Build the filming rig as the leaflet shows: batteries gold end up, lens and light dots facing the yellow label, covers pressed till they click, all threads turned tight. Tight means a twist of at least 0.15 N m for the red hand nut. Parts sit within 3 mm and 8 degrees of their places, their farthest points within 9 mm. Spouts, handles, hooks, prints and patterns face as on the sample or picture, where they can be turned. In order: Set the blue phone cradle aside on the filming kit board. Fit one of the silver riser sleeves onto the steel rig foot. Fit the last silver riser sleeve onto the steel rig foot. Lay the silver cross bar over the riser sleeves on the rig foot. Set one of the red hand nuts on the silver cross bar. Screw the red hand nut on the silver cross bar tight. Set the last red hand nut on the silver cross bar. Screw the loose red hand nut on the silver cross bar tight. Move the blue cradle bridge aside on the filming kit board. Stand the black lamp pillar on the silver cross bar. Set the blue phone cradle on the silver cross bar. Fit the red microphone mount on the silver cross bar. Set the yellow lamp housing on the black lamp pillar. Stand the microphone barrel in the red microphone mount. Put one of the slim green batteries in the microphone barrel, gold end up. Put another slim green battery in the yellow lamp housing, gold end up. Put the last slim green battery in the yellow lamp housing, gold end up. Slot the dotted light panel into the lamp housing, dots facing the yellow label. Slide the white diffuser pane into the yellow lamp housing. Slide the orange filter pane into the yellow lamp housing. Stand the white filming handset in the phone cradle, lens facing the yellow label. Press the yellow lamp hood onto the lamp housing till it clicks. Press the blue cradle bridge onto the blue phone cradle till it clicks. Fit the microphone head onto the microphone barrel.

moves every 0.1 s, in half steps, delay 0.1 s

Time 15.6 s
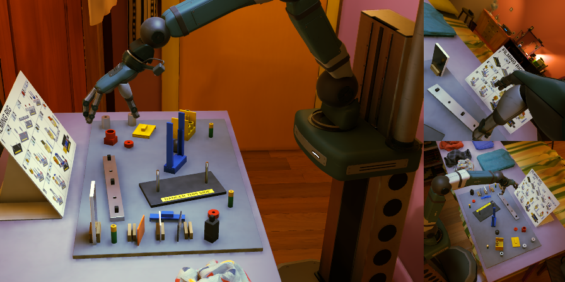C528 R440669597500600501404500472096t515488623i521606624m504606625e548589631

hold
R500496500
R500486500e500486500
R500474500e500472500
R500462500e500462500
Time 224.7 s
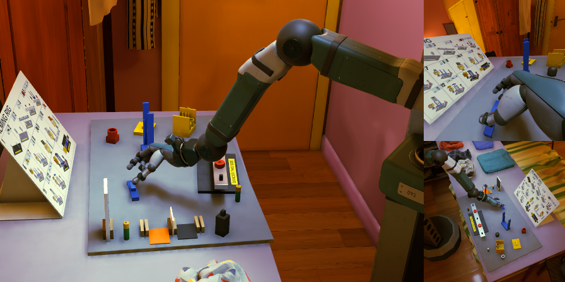C528 R453707592425562477471500596046t515507626i516589627m505548596e546604555

Ri507513497m501546518
Rm501529503
Rm501514499
Ri501503499
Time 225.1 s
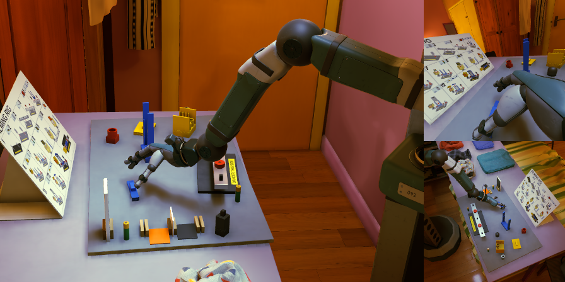C528 R453707592425562477471500596096t515488623i523603625m506602625e546604555

hold
R502492499t500514501i500492500m500489500
R505478496501498498500t500517501i500489500m500487500
R516468489505496494500t500515501i500489500m500487500
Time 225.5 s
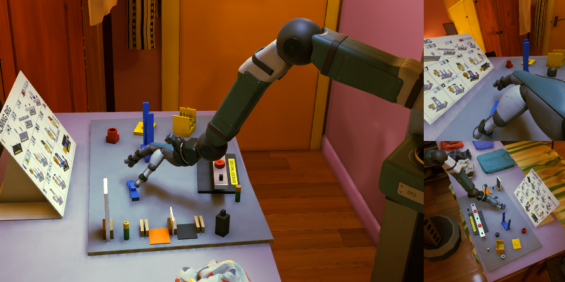C528 R453706592425562477471500596090t515495624i524599626m506601625e546603555

R536470473507492488500t500512500i500490499m500488500
R554476457511486482500t500514500i500488500m500488500
R567482445516482477500t500513500i500488500m500488500
R574486439517478474500t500511500i500487500m500488500
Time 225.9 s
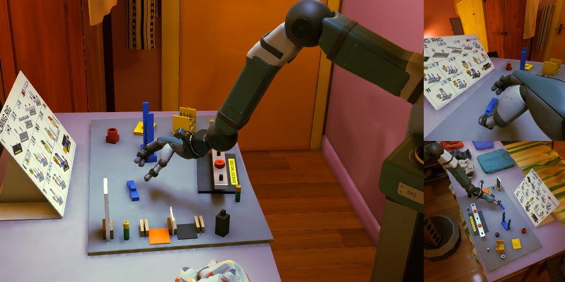C528 R463700585433570476464497593057t515512624i524584625m506585625e549592553

R574488439517476474500t500502500i500495500m500490500
R573490437515476475500t500502500i500495500m500495500
R573490437515476475500t500498500i500499500m500501500
R571490437516474477500t500503500i500497500m500499500
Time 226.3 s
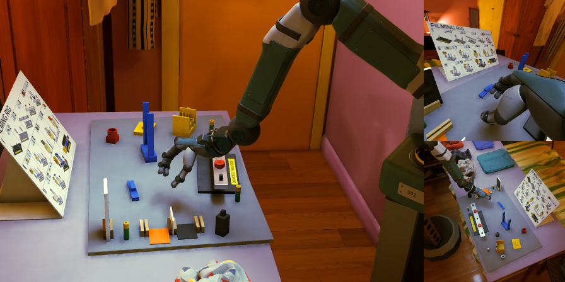C528 R479698573451584476448494585042t515518624i524575625m506574625e555579548

R571490437514474477500t500499500i500499500m500499500
R570492440514472477500t500504500i500498500m500497500
R568492440514472477500t500502500m501500500
R565492443513474480500t500506499i500497500m500498500
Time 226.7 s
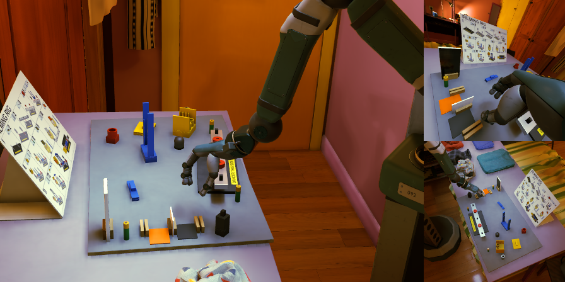C528 R495697561470593479431494572039t515519625i524573625m506574625e561569543

R556492450511476482500t500501500i501500500m500499500
R548500457508478485500t500499500i500501500
R538512466507482488500
R526522476504488491500m500501500
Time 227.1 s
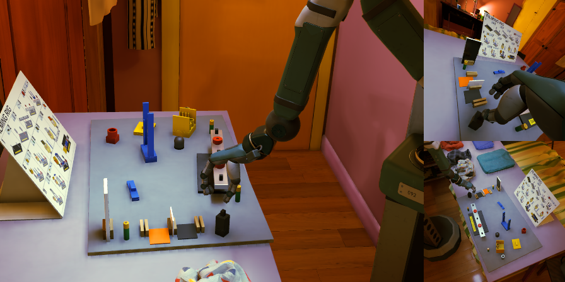C528 R508696551485597483419498559036t515521624i524573625m506573625e566562538

R513526486503494495500
R505522494
R501512498
R499502498500500500500
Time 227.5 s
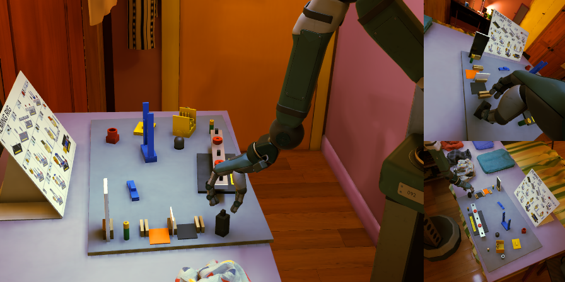C528 R511701549489598484417500556038t515520624i524573625m506573625e563564537

hold
hold
hold
R500512500
R500526500498502501500
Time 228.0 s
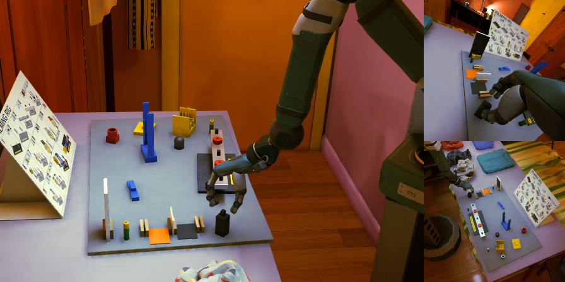C528 R510701549489598484417500555038t515520624i524573625m506573625e563565537

R498534501
R498534501500500500500
R501528502
R502520499
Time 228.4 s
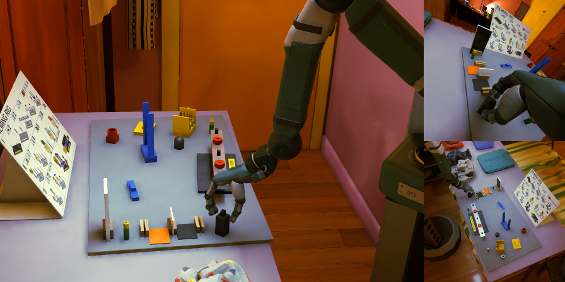C528 R510708549489598483417500556038t515520624i524573625m506574625e558570539

R500510500
R500504500
hold
hold
Rt500505500i500495500m500495500
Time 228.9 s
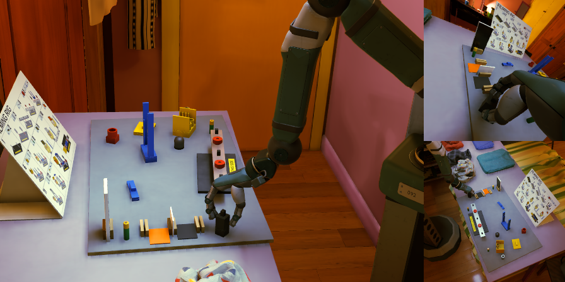C528 R510710549489598483417500556038t515520624i524573625m506574625e556573540

hold
Rt500505500i500495500
Rt500504500i500495500m500495500
Rt500504500i500495500m500495500
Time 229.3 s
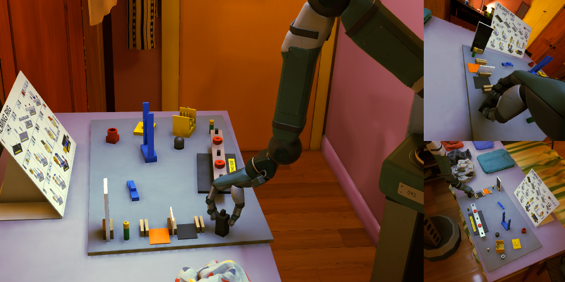C528 R510710549489598483417500556028t515525624i524568625m506569625e556572540

Rt500504500i500495500
Rt500504500i500495500m500495500
Rt500505499i500497499m500498499
Rt501518495i499492498m500493497
Rt503530488i498487495m499488494
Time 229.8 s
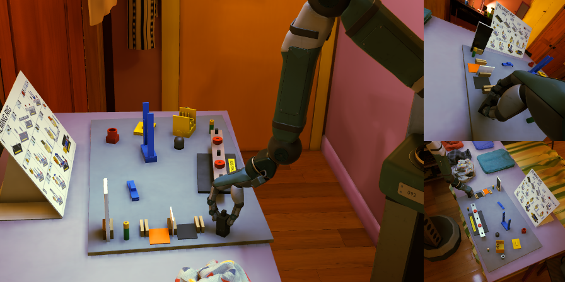C528 R510710549489598483417500556022t515527625i524564626m506564626e556572540

Rt504533486i497485494m499485493
Ri497483494m499484493
hold
Ri498482494
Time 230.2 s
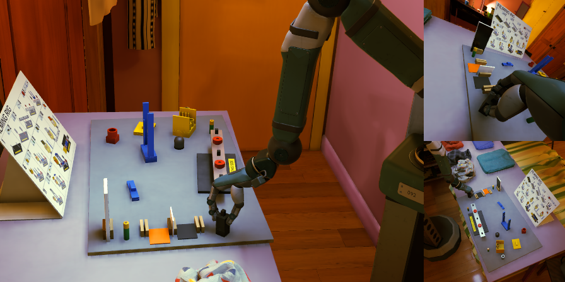C528 R510710549489598483417500556018t515530624i523564625m506564625e556573540

hold
R500496500
R500484500
R500468500
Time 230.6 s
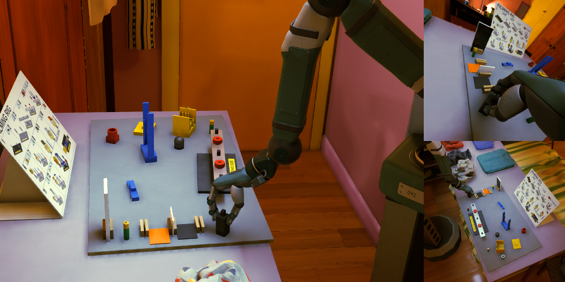C528 R510710549489598483417500556018t515530624i524564626m507564625e556572540

R500450500
R500436500
R500424500
R500416500
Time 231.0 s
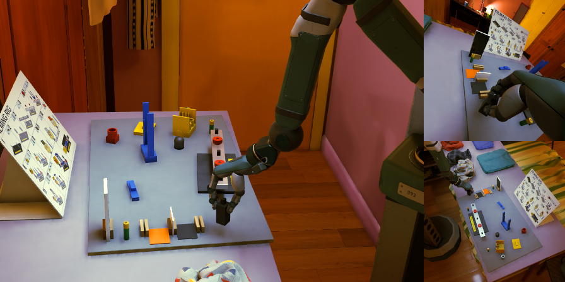C528 R510700549488598483417500556018t515530624i524564626m507564625e564564537

R500420500
R502432499
R500444500
R498452501
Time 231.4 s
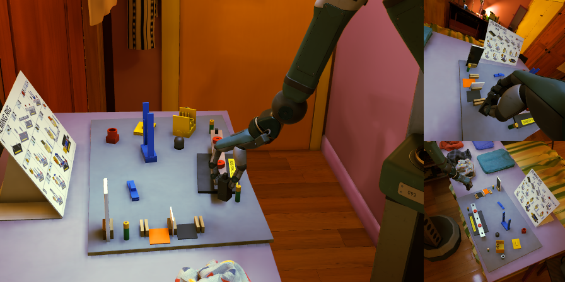C528 R511684549488598483417500556018t515530624i524564626m507564625e577553533

R498464499
R499476498
R500488500
hold
